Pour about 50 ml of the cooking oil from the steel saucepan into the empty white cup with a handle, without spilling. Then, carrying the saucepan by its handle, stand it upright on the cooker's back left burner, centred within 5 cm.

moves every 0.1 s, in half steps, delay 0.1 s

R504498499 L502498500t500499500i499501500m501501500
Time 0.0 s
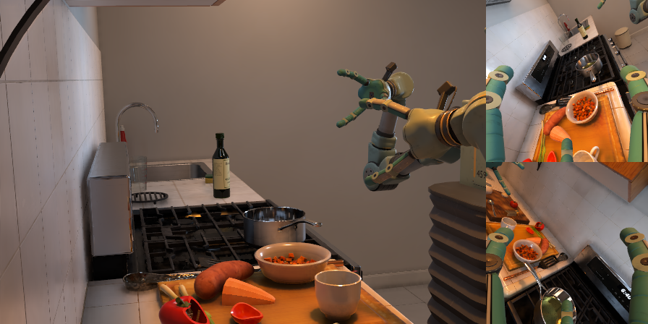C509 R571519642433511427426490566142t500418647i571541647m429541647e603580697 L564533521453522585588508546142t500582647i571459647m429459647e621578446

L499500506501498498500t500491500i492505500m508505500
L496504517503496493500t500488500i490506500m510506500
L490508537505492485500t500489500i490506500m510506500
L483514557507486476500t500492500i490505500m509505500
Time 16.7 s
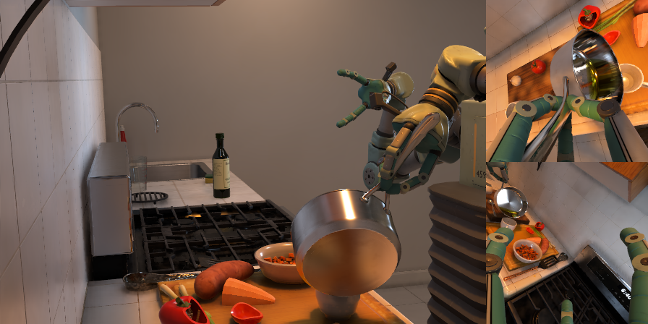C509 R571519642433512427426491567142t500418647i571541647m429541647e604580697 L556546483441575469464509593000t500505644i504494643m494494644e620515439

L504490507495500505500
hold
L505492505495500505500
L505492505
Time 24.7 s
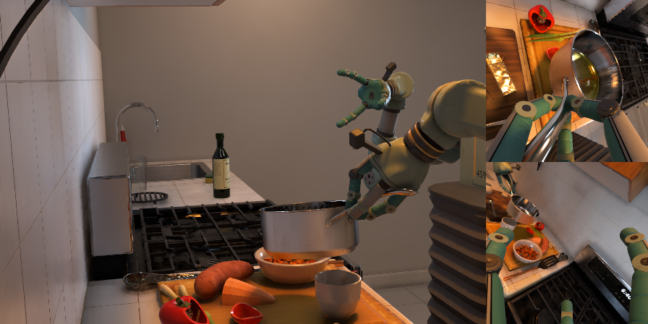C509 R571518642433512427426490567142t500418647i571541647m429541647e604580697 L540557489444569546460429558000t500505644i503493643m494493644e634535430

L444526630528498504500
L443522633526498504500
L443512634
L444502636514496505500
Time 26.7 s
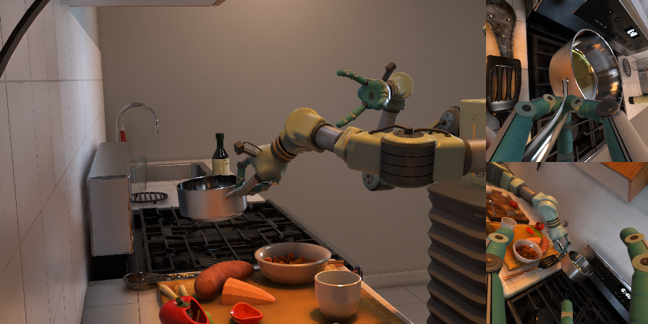C509 R571519642433511427426491567142t500418647i571541647m429541647e603579697 L492568596438562548455422543000t500504644i503493643m494493644e570539510

L464574599505494505500
L471594577
L482600545
L491596523
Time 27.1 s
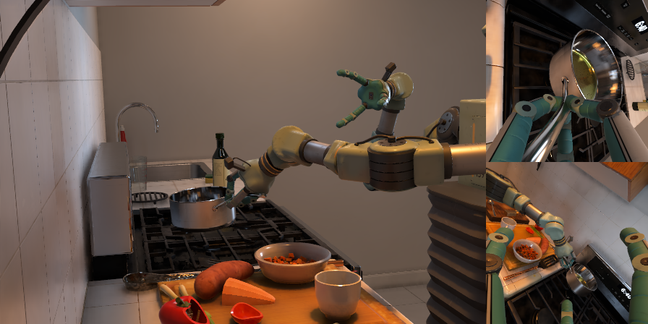C509 R571519642433511427426491567142t500418647i571541647m429541647e603579697 L486582610437562546453422542000t500504644i503493643m494493644e571547530

L499578506t500477482
L504558499
L506538499503500503500
L506526499502498501500
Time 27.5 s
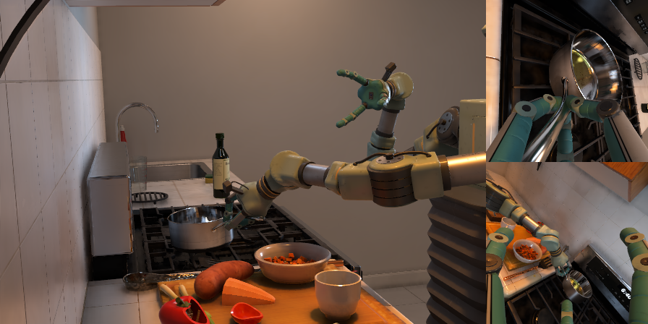C509 R571519642433512427426490567142t500418647i571541647m429541647e603579697 L486594611437562546453422542000t500504644i503493643m494493644e573554533

hold
L504504499507500503500
hold
hold
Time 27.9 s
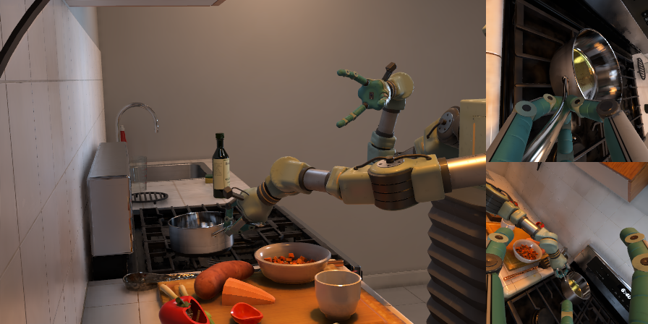C509 R572519642433511427426491567142t500418647i571541647m429541647e603579697 L486596611437562546453422541000t500505644i504494643m494493644e573555534

Lm529521471
hold
L503496497500500498500t500482488i478516481m523517480
Lt500493497i492506495m509506495
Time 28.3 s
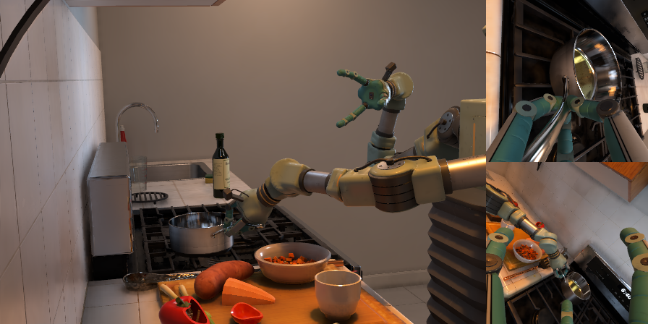C509 R571519642433511427426491567142t500418647i571541647m429541647e603579697 L486597611437562547453422541000t500505644i504494643m494493644e573556534

Lt500501500i500499500m499500500
Lt500502500i501499500m498499500
L505496497502498501500t500503499i502499499m498499499
Lt500503499i503500499m497500499
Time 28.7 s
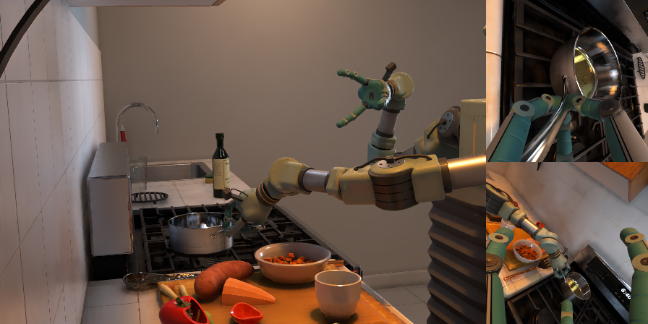C509 R571519642433511427426491567142t500418647i571541647m429541647e603579697 L486597611437563546452422541006t500508644i506490644m492489645e573555534

Lt500516501i514496501m488497501
Lt500526502i525490502m478492501
Lt500524502i531488501m472489501
Li519493501m483494500
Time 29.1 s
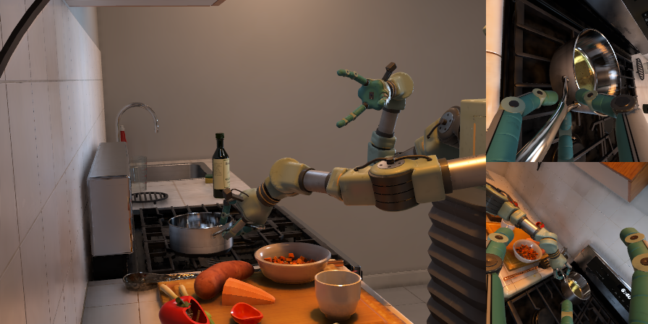C509 R572519642433511427426491566142t500418647i571541647m429541647e603579697 L486596611437562546452422541046t500530646i526483646m474483646e573555534

Li506499500m494499500
Li498502501m502502500
hold
hold
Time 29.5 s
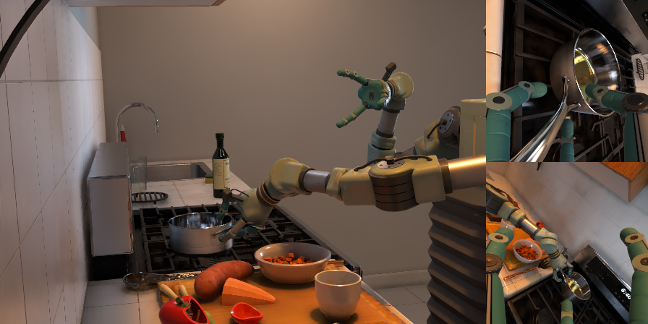C509 R571519642433511427426491566142t500418647i571541647m429541647e603579697 L486597611437562546452422541057t500536646i532482646m468482646e573556534

L504496499
L504488499
L506476499
L507456496
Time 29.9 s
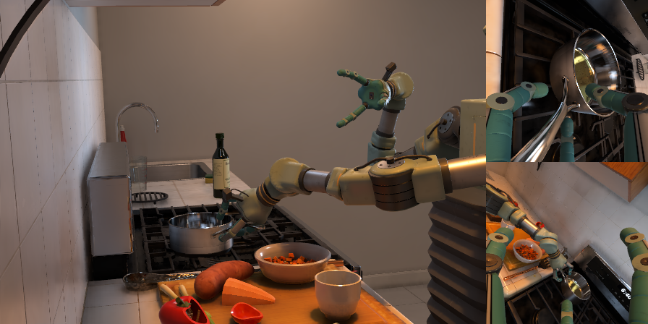C509 R571519642433511427426491566142t500418647i571541647m429541647e603579697 L486596611437562546452422541056t500536646i532482647m469482646e573555534

L511438493
L516416488
L525400482
L539394472
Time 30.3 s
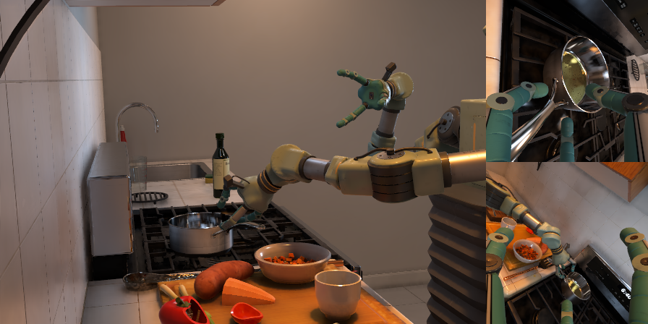C509 R571519642433511427426491566142t500418647i571541647m429541647e603579697 L487585610437562546452422540056t500536646i532482647m469482646e572548530

L551398463
L565410452
L574424446
L574440446
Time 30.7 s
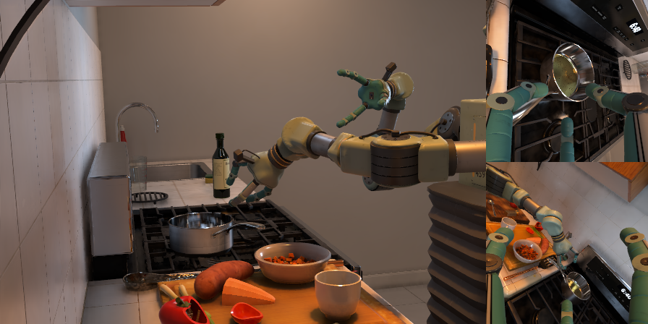C509 R571519642433511427426490566142t500418647i571541647m429541647e603579697 L496570604437562546452422540056t500536646i532482647m469482646e570539517

L569456451
L554470461
L541480472
L525488482
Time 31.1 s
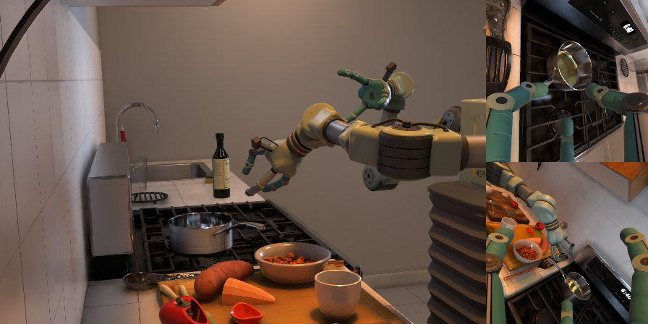C509 R572519642433511427426491566142t500418647i571541647m429541647e603580697 L505565597437562546453422540056t500536646i532482647m469482646e571535506

hold
L507496496
hold
hold
